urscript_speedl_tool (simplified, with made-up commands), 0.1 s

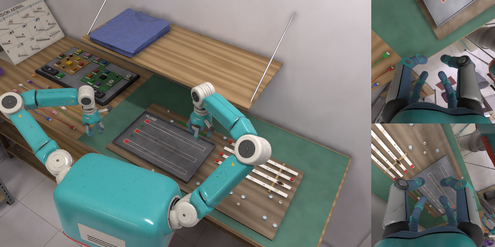R 85 1015 943, 0 100 0, -94 0 35, 45, tips 0 -31 123, 28 0 123, 0 28 123, -28 0 123. L -396 1169 1094, 1 100 0, 94 0 -35, 39, tips 0 29 123, 24 0 124, 0 -24 124, -24 0 124. Base. Camera 2116, 2 71 70, 100 -3 0

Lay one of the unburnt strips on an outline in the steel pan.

right: speedl(in_tool([0.000, 0.000, 0.000, 0.00, 0.00, 0.00]), a=5)
right: rq_move(192)
right: set_thumb([0.000, -0.084, 0.040])
right: set_index([0.185, 0.000, 0.079])
right: set_middle([0.000, 0.185, 0.079])
right: set_ring([-0.185, 0.000, 0.079])
left: speedl(in_tool([-0.012, -0.052, 0.007, 0.00, 0.00, 0.00]), a=5)
left: rq_move(224)
left: set_thumb([0.000, -0.090, -0.042])
left: set_index([-0.165, 0.000, -0.072])
left: set_middle([0.000, 0.164, -0.072])
left: set_ring([0.164, 0.000, -0.072])
set_base([0.000, 0.000, 0.00])
